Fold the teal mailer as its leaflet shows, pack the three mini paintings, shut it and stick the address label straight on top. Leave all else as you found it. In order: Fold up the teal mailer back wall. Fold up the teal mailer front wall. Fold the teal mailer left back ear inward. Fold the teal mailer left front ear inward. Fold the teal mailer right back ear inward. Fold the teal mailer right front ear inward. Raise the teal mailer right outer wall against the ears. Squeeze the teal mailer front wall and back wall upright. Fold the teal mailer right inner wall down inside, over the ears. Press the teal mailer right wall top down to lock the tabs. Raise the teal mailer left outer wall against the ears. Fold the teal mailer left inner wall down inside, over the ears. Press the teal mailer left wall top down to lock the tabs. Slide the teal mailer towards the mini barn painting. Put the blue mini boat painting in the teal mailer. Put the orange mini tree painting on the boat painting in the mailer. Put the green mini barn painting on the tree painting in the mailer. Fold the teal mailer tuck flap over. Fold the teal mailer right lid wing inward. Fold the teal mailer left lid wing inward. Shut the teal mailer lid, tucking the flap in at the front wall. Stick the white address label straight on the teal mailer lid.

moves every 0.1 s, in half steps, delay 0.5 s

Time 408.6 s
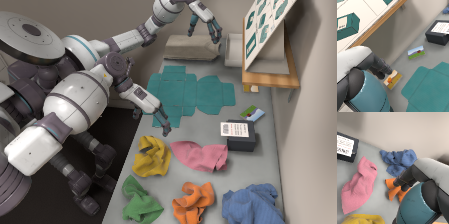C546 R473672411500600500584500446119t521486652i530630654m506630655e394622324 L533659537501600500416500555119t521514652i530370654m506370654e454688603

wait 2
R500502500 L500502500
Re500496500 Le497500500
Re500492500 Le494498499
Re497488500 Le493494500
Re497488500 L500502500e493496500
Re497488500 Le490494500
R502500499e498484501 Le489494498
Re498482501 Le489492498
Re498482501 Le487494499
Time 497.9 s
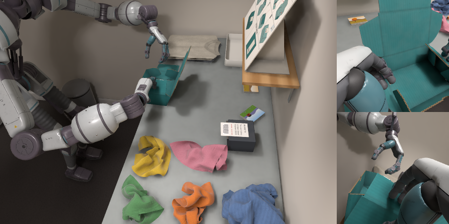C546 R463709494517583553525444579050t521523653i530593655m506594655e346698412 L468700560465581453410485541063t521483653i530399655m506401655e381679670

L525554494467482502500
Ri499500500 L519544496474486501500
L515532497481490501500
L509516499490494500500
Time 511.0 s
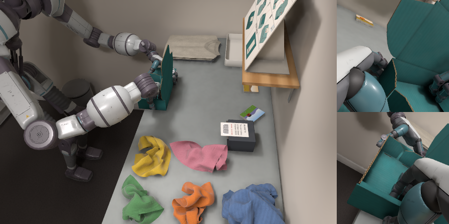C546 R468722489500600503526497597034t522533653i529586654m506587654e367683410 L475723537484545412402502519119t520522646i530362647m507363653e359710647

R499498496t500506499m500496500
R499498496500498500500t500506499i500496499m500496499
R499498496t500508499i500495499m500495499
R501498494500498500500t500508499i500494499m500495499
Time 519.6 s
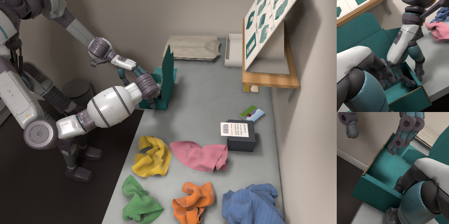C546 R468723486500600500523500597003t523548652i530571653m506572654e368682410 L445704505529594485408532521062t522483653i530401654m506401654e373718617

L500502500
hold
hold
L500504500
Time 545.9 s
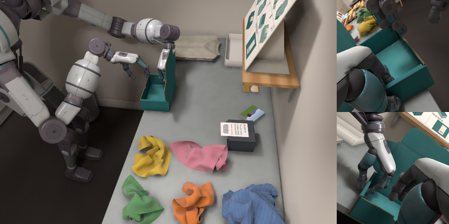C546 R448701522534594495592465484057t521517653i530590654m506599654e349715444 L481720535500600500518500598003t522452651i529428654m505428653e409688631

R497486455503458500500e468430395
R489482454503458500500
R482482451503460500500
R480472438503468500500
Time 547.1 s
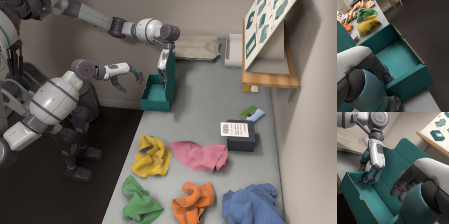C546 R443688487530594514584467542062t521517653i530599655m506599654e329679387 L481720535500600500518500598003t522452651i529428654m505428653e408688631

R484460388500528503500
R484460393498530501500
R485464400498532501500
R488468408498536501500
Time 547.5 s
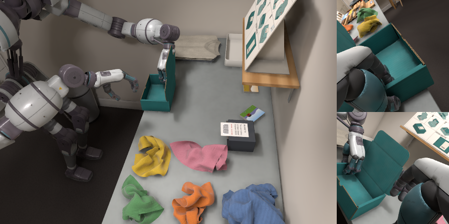C546 R440681463530595513588468534062t521517653i530599655m506599654e315661375 L481720535500600500518500598003t522452651i529428654m505428653e408688631

R492470414498540501500
R498474425498542501500
R502478434498542501500
R506486447498542501500
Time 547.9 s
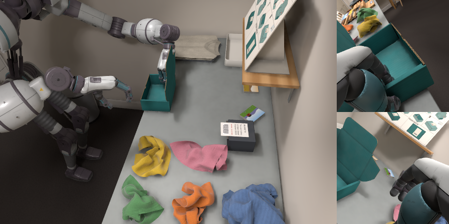C546 R438672441531595507593469517062t521517653i530599655m506599654e302642368 L481720535500600500518500598003t522452651i529428654m505428653e408688631

R508490457498542501500
R509492469500544500500
R507492475498544501500
R503492480498544501500
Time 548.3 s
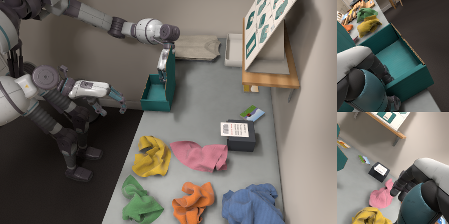C546 R436666423530595499595469493062t521517653i530599655m506599654e295631366 L481720535500600500518500598003t522452651i529428654m505428653e408688631

R497492482498542501500
R492492486498542501500e562546517
R488492487497542502500
R486492488497544502500
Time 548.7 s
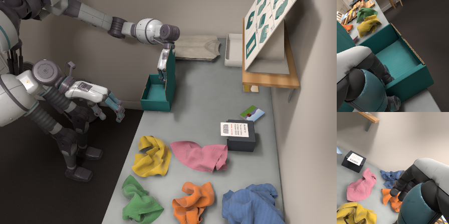C546 R437663413528595491589470466062t521517653i530599655m506599654e300639367 L481720535500600500518500598003t522452651i529428654m505428653e408688631

R485492489498544501500t500499500i500501500m500501500
R488490479498542501500t500495500i500504500m500504500
R493486466500540503500t500492500i500508500m500508500
R495480445500536503500t500490500i500510500m500510500e530488501
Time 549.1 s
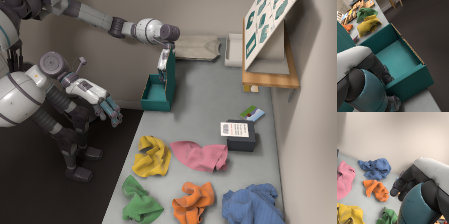C546 R437662408524596483575470441062t521517653i530599655m506599654e311651371 L481720535500600500518500598003t522452651i529428654m505428653e409688631

R496474429500530503500t500489500i500511500m500511500e506448481
R494474430500522503500t500490500i500509500m500510500e491434474
R495480445500516503500i500506500m500506500e492454481
R496490471
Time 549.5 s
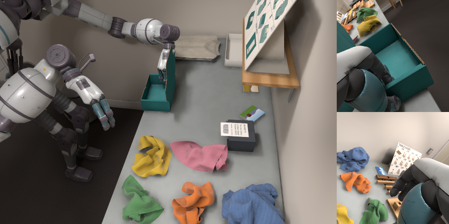C546 R433660405519595477555470422065t521516653i530600655m506601654e322657374 L481720535500600500518500598003t522452651i529428654m505428653e409688631

hold
R500498500
hold
hold
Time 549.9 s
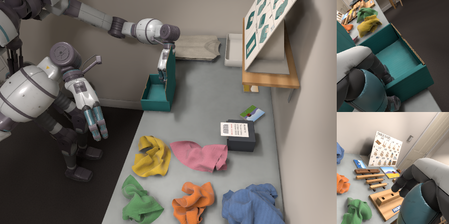C546 R432655392512596473538471412090t521503653i530613655m506614654e324650372 L482720535500600500518500598003t522452651i529428654m505428653e408688631

hold
hold
L504500499t502475489m501514492
L508498497
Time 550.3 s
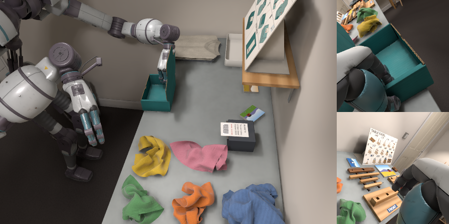C546 R432654388510596473535471411096t521500653i530616655m506616654e323648371 L481720535500600500518500598003t522452651i529428654m505428653e408688631

L521498492
L532498487
R502502499 L544500483500500500500
L550500481
L554500479
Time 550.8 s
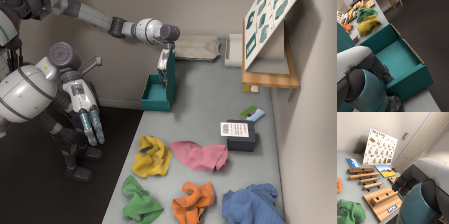C546 R432654388510596473535471411096t521500653i530616655m506616654e323648371 L482720535500600500518500598003t522452651i529428654m505428653e409688631

L552500480500502500500
L551500478
L552498480
L550500481500500497500
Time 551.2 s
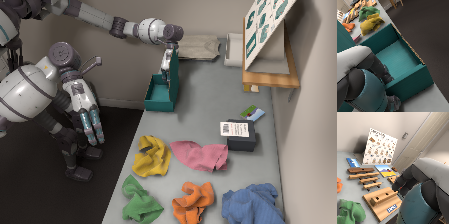C546 R432654388510596473535471411096t521500653i530616655m506616654e323648371 L487720533500600500518500598003t522452651i529428654m505429653e412686627

L547500483
L535500487
L523498491t501481493i500513495m501510495
L511500495t500493498i500505498m500503498
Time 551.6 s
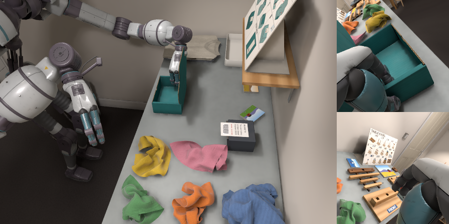C546 R432654388510596473535471411096t521500653i530616655m506616654e323648371 L498720529499600500519500598003t522452651i529428654m505429652e419683617

Lt500501500i500499500m500499500
hold
L500500500500500500500t500501500i500499500
Lm500499500
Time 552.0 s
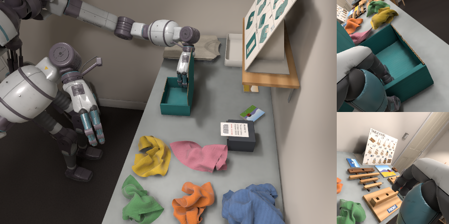C546 R432654388510596473535471411096t521500653i530616655m506616654e323648371 L507720525499600500519500598003t522452651i529428654m505429652e424678609

Lt500502500i500497500m500497500
Lt500509500i500493500m500492500
Lt499515500i500490500m500489501
Lt499514501i501490500m501489501
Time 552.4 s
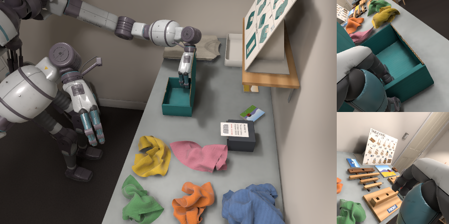C546 R432654388510596473535471411096t521500653i530616655m506616654e323648371 L509720524500600500519500598007t522454652i529427654m505427653e425678608

hold
hold
hold
hold
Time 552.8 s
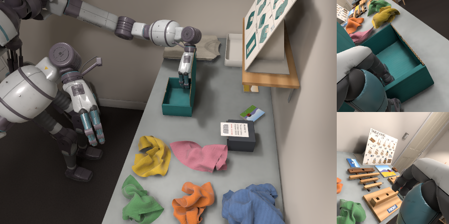C546 R432654388510596473535471411096t521500653i530616655m506616654e323648371 L509720524500600500519500598013t522457652i529423654m505424653e425678608

hold
hold
hold
hold
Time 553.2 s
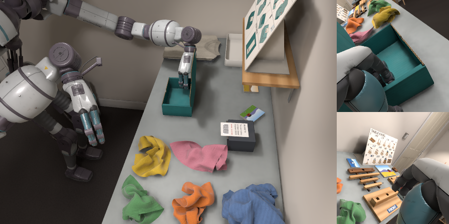C546 R432654388510596473535471411096t521500653i530616655m506616654e323648371 L509720524500600500519500598037t521471653i530414654m506413654e425678608

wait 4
L498498501t500501500i500498500m500499500
L497486502
L494468502
L490438503
L485418506
L480414524500494500500
L474426543500488500500
L470446568500480500500
L466462583498474501500
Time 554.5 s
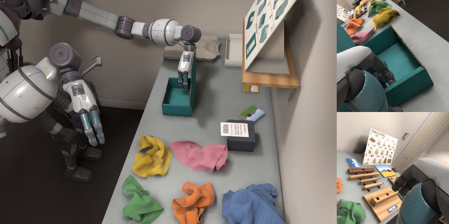C546 R432654388510596473535471411096t521500653i530616655m506616654e323648371 L508717525500600500519500598040t521472653i530412654m506412654e425677609

L469474591500468503500e455508599
L473478589500464503500
L480482588501462502500
L485488589500462500500
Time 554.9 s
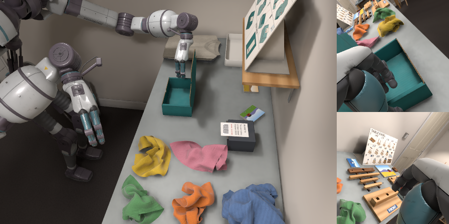C546 R432654388510596473535471411096t521500653i530616655m506616654e323648371 L504701529500600500515500599040t521472653i530411654m506412654e425675616

L491492590500462500500
L494494591498462501500t500503500i500498500m500498500
L498494593500462500500t500506500i500494500m500494500
L498496593500462500500t501509500i500491500m500491500
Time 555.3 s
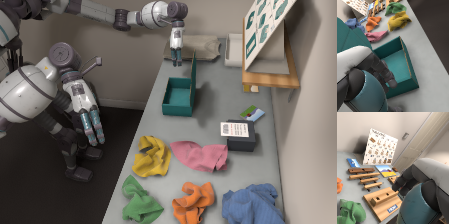C546 R432654388510596473535471411096t521500653i530616655m506616654e323648371 L498695546500600500495500600040t521472653i530411654m506412654e416677635

L496496587500464500500t501511500i500490500m500489500
L495496582501466502500t500512500i500489500m500489500
L497496564501474502500t500512500i500489500m500489500
L499498543500482500500t500511500i500489500m500489500
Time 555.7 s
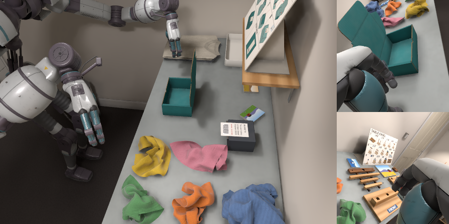C546 R432654388510596473535471411096t521500653i530616655m506616654e323648371 L495692563500600500468500595041t521472653i530411654m506411654e406677650

L500500520t500511500i500489500m500489500
L499500506502496499500t500509500i500492500m500491500
L500500500
hold
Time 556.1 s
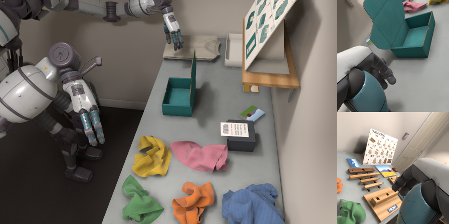C546 R432654388510596473535471411096t521500653i530616655m506616654e323648371 L495691581500600500446500584064t521484653i530399654m506399654e395675663

hold
B503499500
B511496500
B523492500
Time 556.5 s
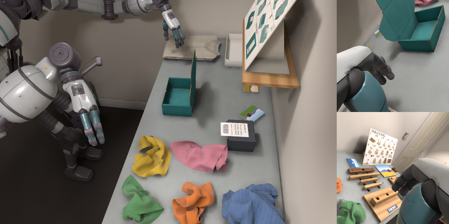C546 R432654388510596473535471411096t521500653i530616655m506616654e323648371 L494691587500600499439500579091t521498653i530386654m506386654e392674667

B536488500
B548484500
B557481500
B563479500
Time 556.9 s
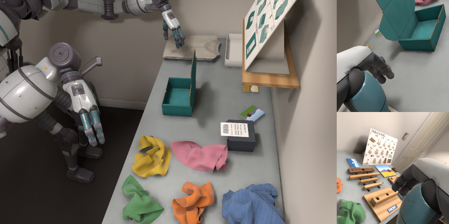C546 R432654388510596473535471411096t521500653i530616655m506616654e324648371 L494691587500600500438500579096t521501653i530385654m506384654e392674667

B565478500
B565477500
B562478500
B557481500
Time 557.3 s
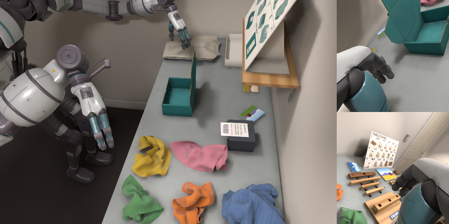C546 R443653381511596473535471411096t521500653i530616655m506616654e335648364 L505691580501600500438500579096t521501653i530385654m506384654e403674660

B549484500
L497498502 B539487500
B527491500
B514495500
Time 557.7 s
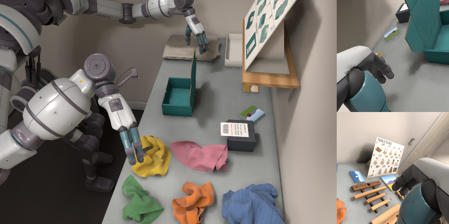C546 R467654367510596473535471411096t521500653i530616655m506616654e358648350 L529691566500600500438500579096t521501653i530384654m506384654e426674646

hold
hold
hold
hold
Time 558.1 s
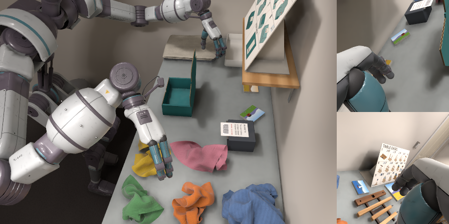C546 R486654356510596473535471411096t521500653i530616655m506616654e377648339 L548692555500600500439500579096t521501653i530384654m506384654e445674635

hold
hold
hold
hold
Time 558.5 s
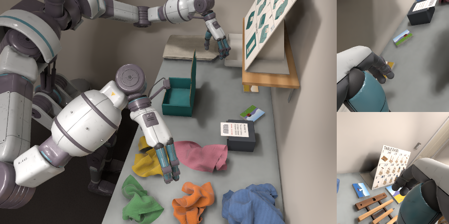C546 R488654354510596473535471411096t521500653i530616655m506616654e380648337 L551691553500600500439500579096t521501653i530384654m506384654e448674633

R498498501
hold
R504504495 L503504498500502500500t500501500i500498500m500499500
R509510486502504499500t500501500i500499500m500499500 L510510493500506497500t500505500i500494500m500495500
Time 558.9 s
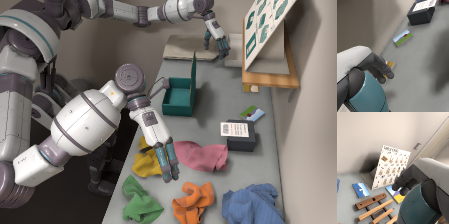C546 R488654354510596473535471411096t521500653i530616655m506616654e380648337 L551691553500600500438500579096t521501653i530384654m506384654e448674633

R517520473505508496500 L521520485501512494500t500508500i500492500m500492500
R532536452507516493500 L536536474503522490500t500510499i500490499m500490500
R542550435509520491500 L549550465504530485500t500507499i500493499m500492500
R551560424507522490500 L558560461504534482500i500497500
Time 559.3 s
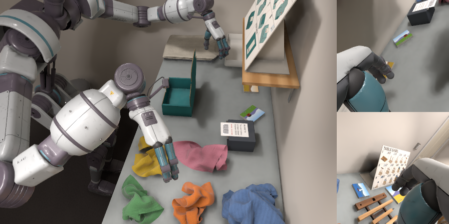C546 R488654354510596473535471411096t521500653i530616655m506616654e380648337 L551691553500600500438500579096t521501653i530384654m506384654e448674633

R552560421509524489500 L560560460504536482500i500498500
R552558421509524489500e523526515 L560556457504536482500
R550558419509524489500e529524516 L559550455504536482500
R552558418508524487500e533526518 L563542450504536482500
